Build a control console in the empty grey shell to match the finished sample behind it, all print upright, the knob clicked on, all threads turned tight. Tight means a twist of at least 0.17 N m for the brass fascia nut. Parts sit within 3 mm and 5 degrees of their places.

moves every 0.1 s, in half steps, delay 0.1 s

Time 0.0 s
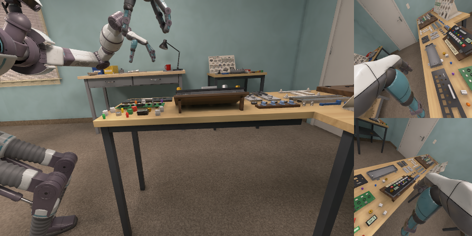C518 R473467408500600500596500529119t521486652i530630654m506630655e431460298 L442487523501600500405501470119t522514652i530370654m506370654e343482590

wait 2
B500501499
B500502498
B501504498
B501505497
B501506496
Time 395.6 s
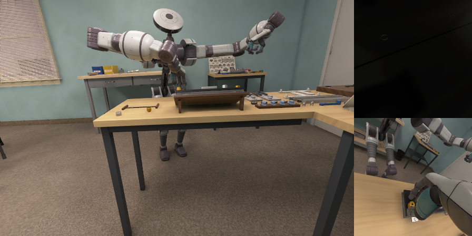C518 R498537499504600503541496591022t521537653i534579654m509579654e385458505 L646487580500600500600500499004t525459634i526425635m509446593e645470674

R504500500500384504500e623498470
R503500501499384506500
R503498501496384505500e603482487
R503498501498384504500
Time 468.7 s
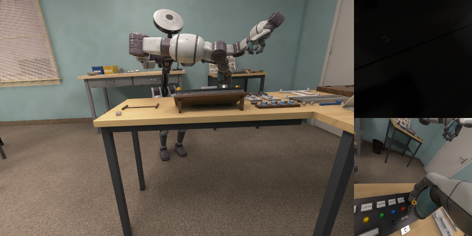C518 R568541502502600503567496574010t522542652i533570653m509575654e446470498 L646487580500600500600500499004t525459634i526425635m509446593e646471674

Rt499526489i498490496m499482492
hold
hold
Rt497526489
Rt497519493i499493497m499486494
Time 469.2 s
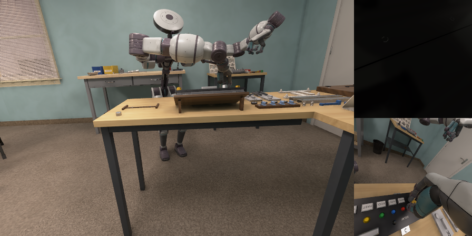C518 R568541502502600503566496575007t528545652i533569653m509575654e446470498 L646487580500600500600500499004t525459634i526425635m509446593e646471674

Rt499507498i499498499m500495498
Rt501500500i500501500m501500500
Rt500499500m500501500
hold
Rt500499500i499500500m499500500
Rt500498500i500502500m500502500
Rt500497499i500503499m500503499
Ri500503499m500503499
Rt500499500m500501500
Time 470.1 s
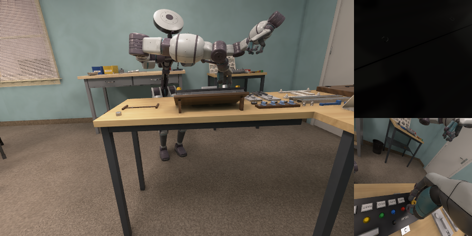C518 R568540502502600503567496574013t529541652i533573654m508578655e446470498 L646487580500600500600500499004t525459634i526425635m509446593e646471674

hold
hold
Rt497494501i500507501m500505500
Rt495492501i500509502m500506500
Rt494492501
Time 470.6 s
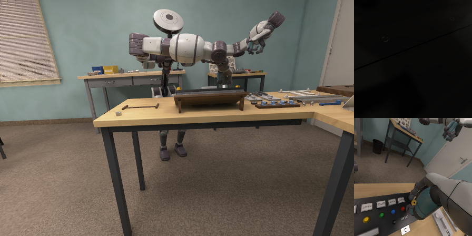C518 R569540502502600503567496574017t528540652i533575653m508579655e446470498 L646487580500600500600500499004t525459634i526425635m509446593e646471674

Rt495494501i500504501
Rt496496500i500502500
Rt497497500
R502496499t497497500
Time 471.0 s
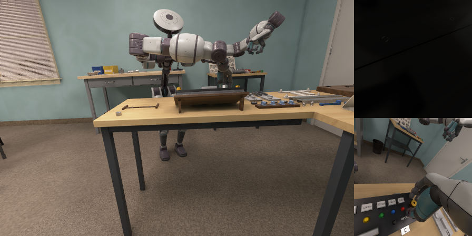C518 R569540502502600503567496574033t522531653i533584655m508585655e446470498 L646487580500600500600500499004t525459634i526425635m509446593e646471674

R502484499m501500500
R497462499500498500500t500499500
R493440497500494500500t501501500
R474432488500488500500
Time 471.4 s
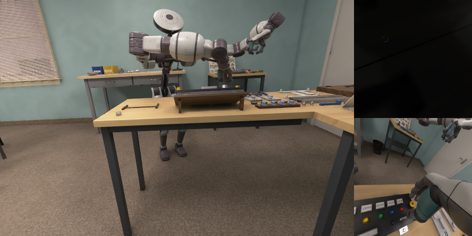C518 R568536502502600503566496575036t520529653i533585654m509585655e446468498 L646487580500600500600500499004t525459634i526425635m509446593e646471674

R441440471500482500500t501502500
R414460453500478500500t501501500
R397482444501474502500
R391498443501470502500
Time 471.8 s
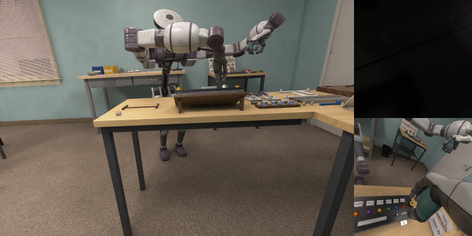C518 R557524496502600503556496583034t521530653i533585654m509585655e438464497 L647487580500600500600500499004t525459634i526425635m509446593e646471674

R391502443501468502500
R390502442501466502500e457500499
R390502442500466504500
R391502443500464504500
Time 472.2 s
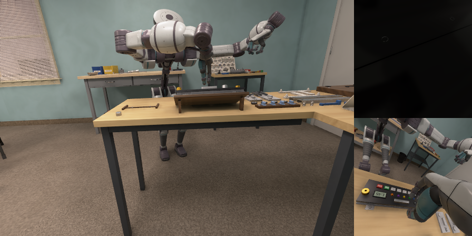C518 R533523484502600504535496593034t521530653i533585654m509585655e426465497 L646487580500600500600500499004t525459634i526425635m509446593e646471674

R390502442499462503500
R390502442499462503500
R389502444500462504500
R389502444500460504500e473482505
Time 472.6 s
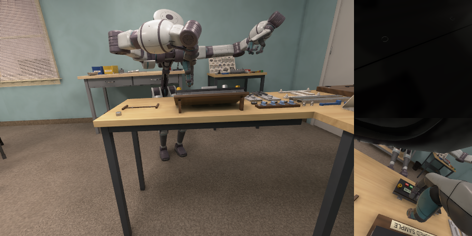C518 R509523472501600504509496600034t521530653i533585654m509585655e417466497 L646487580500600500600500499004t525459634i526425635m509446593e646471674

R391502443499460503500e478450507
R391500443499460503500e483426511
R388500443498462504500e487422513 Le499502498
R388498443498462504500e481446512
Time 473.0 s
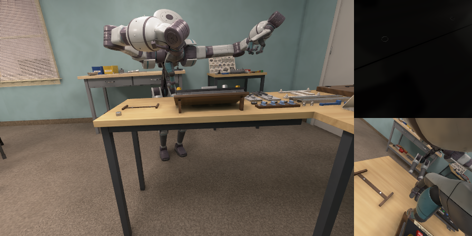C518 R486524460500600505479495598034t521530653i533585654m509585655e411457499 L646487580500600500600500499004t525459634i526425635m509446593e646471674

R388500443499464503500e481458512
R388502443499464503500e476470510
R388500443498466504500e469482510
R388500443497468502500e468486509
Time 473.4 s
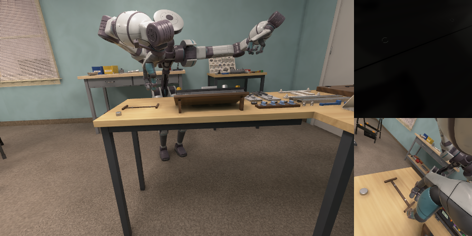C518 R461524448499600505453495588034t521530653i533585654m509585655e406448501 L646487580500600500600500499004t525459634i526425635m509446593e646471673

R388502443499470503500e468488513
R396514447499472503500e473500505
R408540451497476502500e475512502
R431560465497480502500
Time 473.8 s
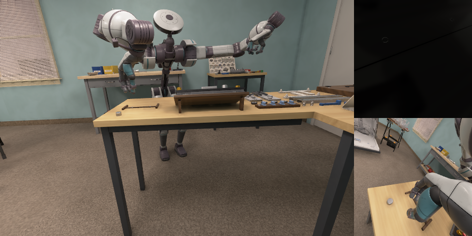C518 R438524436498600504435495576034t521530653i533585654m509585655e400446503 L646487580500600500600500499004t525459634i526425635m509446593e646471673

R465568482497486502500
R489558493498490501500
R497538499
R500516500
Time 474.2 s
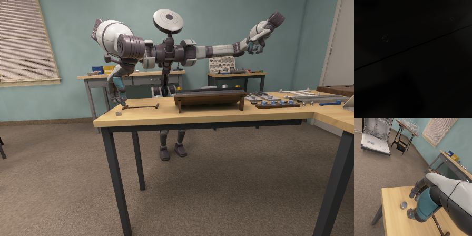C518 R429537432498600504427496568034t521530653i533585654m509585655e397452503 L646487580500600500600500499004t525459634i526425635m509446593e646471674

R500506500498500501500
hold
hold
hold
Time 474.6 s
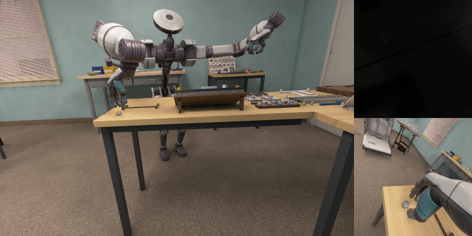C518 R429540432497600503426496568034t521530653i533585654m509585655e397453502 L646487580500600500600500499004t525459634i526425635m509446593e646471674

R494506499
R490514495
R486528492
R486536492
R490532495501500502500
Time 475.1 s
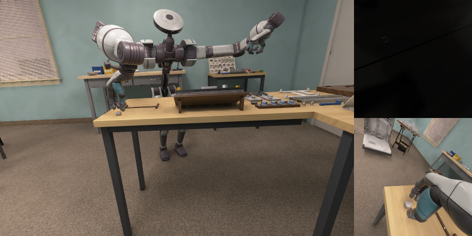C518 R427543431497600503427496568034t521530653i533585654m509585655e397455502 L646487580500600500600500499004t525459634i526425635m509446593e646471674

R497520499
R500508500
R500502500
hold
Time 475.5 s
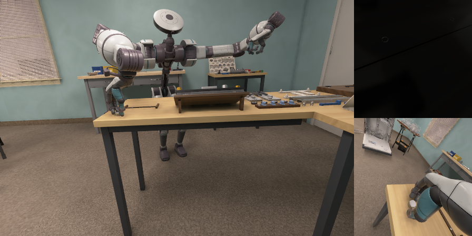C518 R425547430496600503427495568034t522531653i533585654m509585655e398457501 L646487580500600500600500499004t525459634i526425635m509446593e646471674

hold
Rt500501500i500499500m500498500
Rt500505500i500495500m500495500
Rm500495500
Rt500505500i500495500m500495500
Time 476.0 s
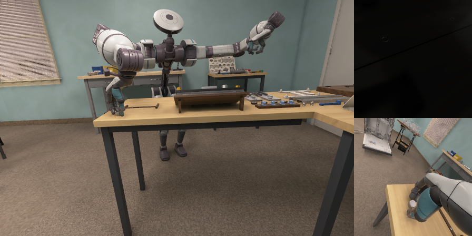C518 R425547430496600503427495568029t521532653i533582655m509582655e398457502 L646487580500600500600500499004t525459634i526425635m509446593e646471674

Rt500505500i500495500m500494500
Ri500495500m500495500
Rt500505500i500495500m500494500
Rt500501500i500495500m500500499
